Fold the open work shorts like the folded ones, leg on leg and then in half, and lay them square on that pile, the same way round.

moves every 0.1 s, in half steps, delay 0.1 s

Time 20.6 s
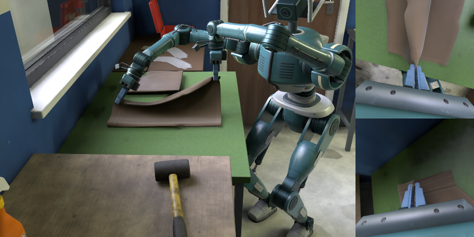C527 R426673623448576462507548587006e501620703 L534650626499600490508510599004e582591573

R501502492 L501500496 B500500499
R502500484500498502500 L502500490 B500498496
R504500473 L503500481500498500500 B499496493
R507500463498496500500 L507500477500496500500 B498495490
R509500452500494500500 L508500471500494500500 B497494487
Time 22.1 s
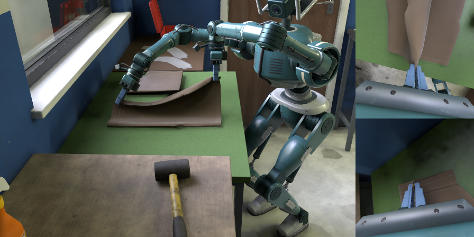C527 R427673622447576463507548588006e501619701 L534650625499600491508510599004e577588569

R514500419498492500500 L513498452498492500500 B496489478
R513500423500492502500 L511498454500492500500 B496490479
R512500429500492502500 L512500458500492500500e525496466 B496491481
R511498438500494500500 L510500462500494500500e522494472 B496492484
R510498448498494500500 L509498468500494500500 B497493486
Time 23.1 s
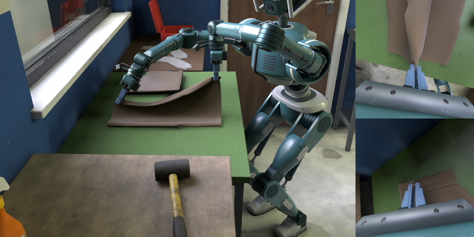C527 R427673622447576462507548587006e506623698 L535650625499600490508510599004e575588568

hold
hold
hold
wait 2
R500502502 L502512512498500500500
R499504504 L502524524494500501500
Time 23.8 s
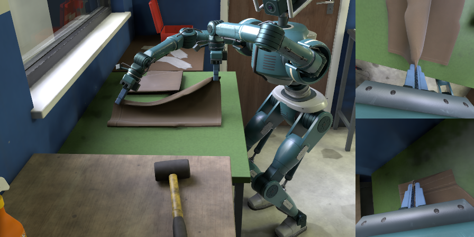C527 R427673622447576462507548587006e506623698 L535650625499600490508510599004e575588568

R499508506 L503534534492500501500
R499508506 L504538538492500501500
R499508506 L504542542492500499500
R497510507500500498500 L502542542490500500500
R497510507 L502542540490500501500
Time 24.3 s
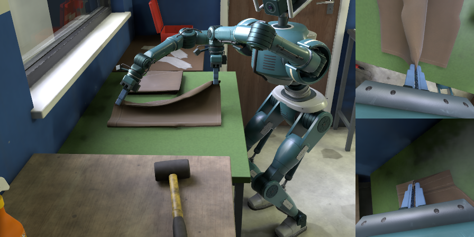C527 R427675624447576462507548587006e506624700 L535659634499599484508516598004e568590577

R499510506 L503540536492500501500
R499510508500498500500 L504540530492500501500
R499510508 L504540528492500501500
R497510509 L504540526494500501500e484510543
R497508509 L502538526494500501500
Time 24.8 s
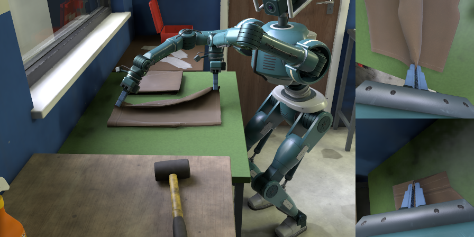C527 R426677625448577462507548587006e506625701 L536670643498597476508525597004e562593590

R497508509 L501538522492500501500
R499508506 L503536522492500501500
R499508504500500498500 L503530518494500501500
R501506504 L502524514496500501500
R500504502 L501514508
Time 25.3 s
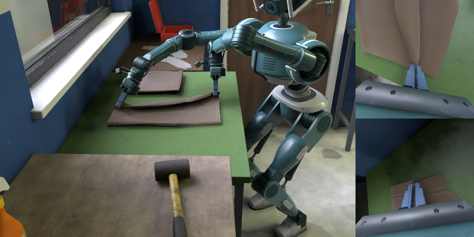C527 R426680627449577462507548587006e506626702 L536679649498595469507531595004e558597600

hold
hold
hold
hold
R500500500500500500510 L500500500500500500510
R500498500500500500504 L500500500500500500505
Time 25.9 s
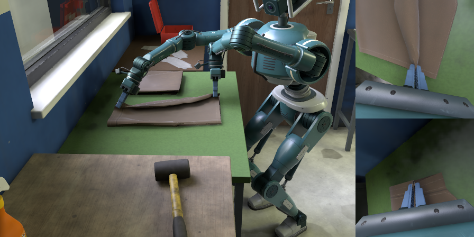C527 R426680628449577462507548587006e505627702 L536681650497595469508531595004e557598602

R500498500500500500508 L500500502500500500509
R500498502
R500498502500500500516 L500500502500500500515
R499498504 L500498502
R501498504500500500509 L500498502500500500509
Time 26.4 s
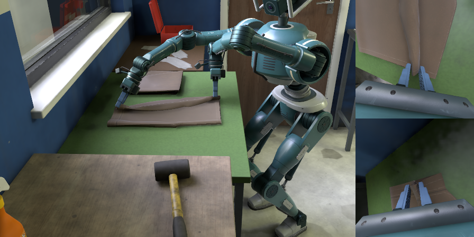C527 R426680628449577462507548587027e505626703 L536681650497595469508531595027e557598602

R501498504 L501498504
R501496504500500500504 L501498504500500500504
R501492508502500500500 L501492504
R506484511504500499500 L499486506502500500500
R510474515506500499500 L499476508504500499500
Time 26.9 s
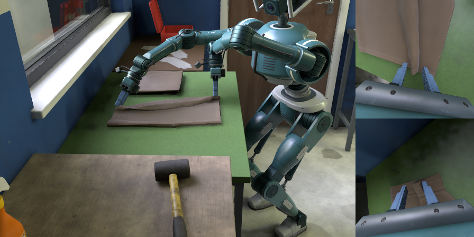C527 R426679629449577462507548588039e505626704 L536680651497595469508531595039e557598602

R513466516508498497505 L500468510506500499505
R513462520509498495500 L500460512508500499500
R516458524509498495503 L498456512508500499503
R518458524510498497500 L498456512508500499500
R515458522510500497503 L498458512508500499503
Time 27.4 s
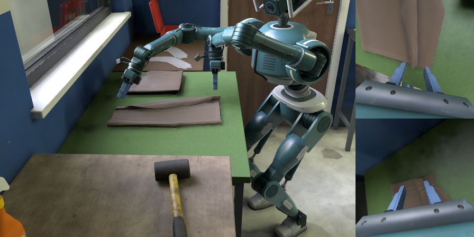C527 R429670634452581467507541591047e505619708 L536671654498597474508526596047e559595600

R515464518509500495500 L498464510508500499500
R512470514507498495500 L499470508506500499500e509486495
R507484509 L501482504504500499500
R501494506502500500500
L500500500
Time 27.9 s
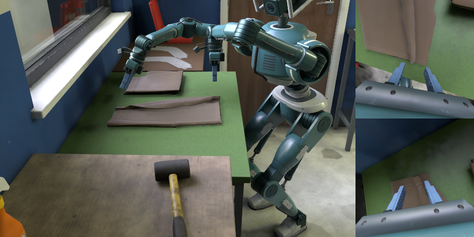C527 R432661639454584472507535593050e506614711 L536662656498598480508520598050e561592598

R500500500
hold
B501503496
B503507488
B506513479
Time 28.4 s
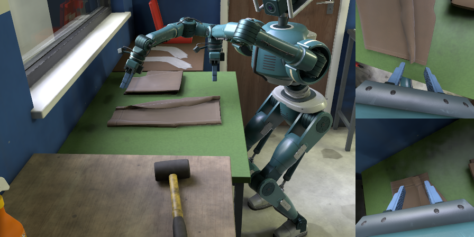C527 R432661639454585473508534594050e506614711 L536662656499598480508520598050e561592598

B509519471
B511525463
B513529456
B515531450
B516533447
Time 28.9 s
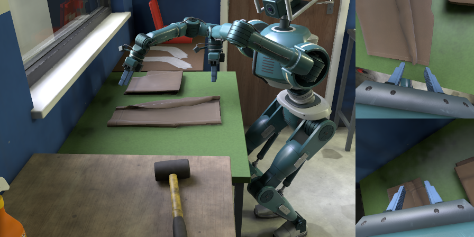C527 R430661649451585478518534592050e512614712 L535662654496598481519520596050e553592594

B517535444
B517536443
B517536444
B517534447
B516532450
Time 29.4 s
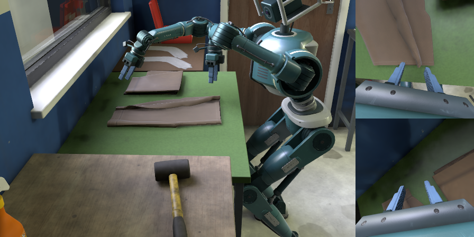C527 R429661667448585489537534586050e522614712 L532662651492598482538520590050e538592588

B514528455
B511524462
B508519470
B506515477
B504509486
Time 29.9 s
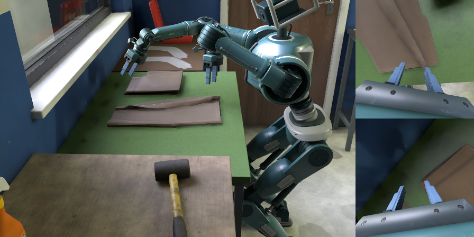C527 R430661680447585497550534580050e529614710 L530662648490598483552520583050e526592585

hold
hold
L500500502
hold
hold
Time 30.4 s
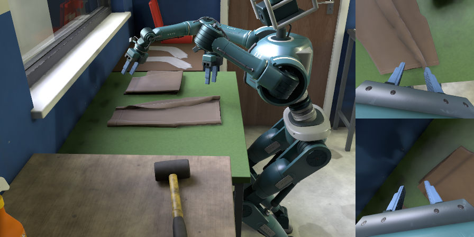C527 R431661682447585498552534579050e530614710 L530662648489598483554520582050e524592585

R508500497497504496504 L491500483502490500500
R517500493495506493507 L483500464504480499500
R521500491494508489500 L476500451506474499500
R521500491494510489504 L476500449506474499500
R521500491492510489500 L474498447506474499500
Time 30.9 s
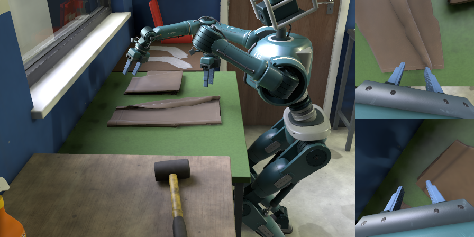C527 R434661681452588498557533575061e531613710 L526663640492599485542517589050e522591578

R523500491492510487504 L474498445506472499500
R523498492492510487500 L473500441506470499500
R523498491490510487504 L473500441506470499500e500492429
R525500492490510487500 L473500441508470499500
R525500490492510487504 L473500443506470499500
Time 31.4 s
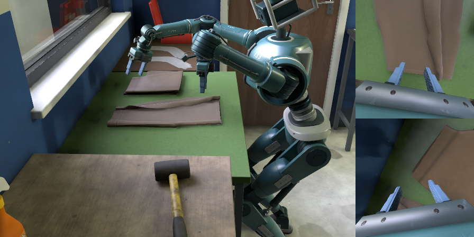C527 R440661678462592495568532566069e531612710 L520662625496599490517511598050e520590560

R525500490494510487500 L472500446506470499500
R525500488492510487504 L472498448506470499500
R525502490492510489500 L470498450506470499500
R527502488494510489504 L471500454506470499500
R527502488496510488500 L470500460506470499500e514502456
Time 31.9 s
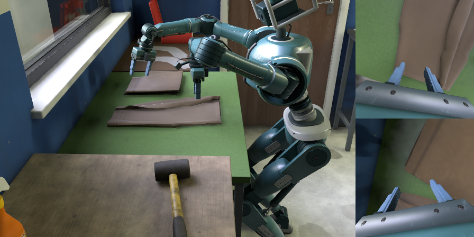C527 R447661676471595492577528558081e531611711 L512662611499600495489504599050e522591542

R524500486496510488504 L469500466504470499500
R524500486497510490500 L470500474504472499500
R524500486497510492500 L469500482504472499500
R526502484499508492500 L468502487504470499500
R525502480499508492504 L466502491504470497500
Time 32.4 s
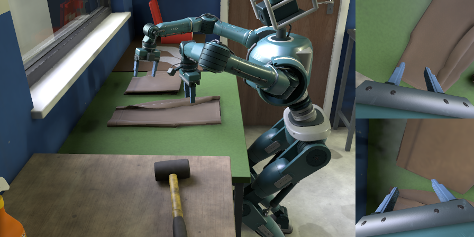C527 R454661673479597492584522549085e532610712 L505663603500600500463500593050e525592533

R527504476501510492500 L463504493506472497500
R526506472501510494503 L461506496506472497500
R526510468501508494500 L459510496504472497500
R527512464499508494500 L455510497504472497500
R527514462501510494500 L453512499504472497500e493506507
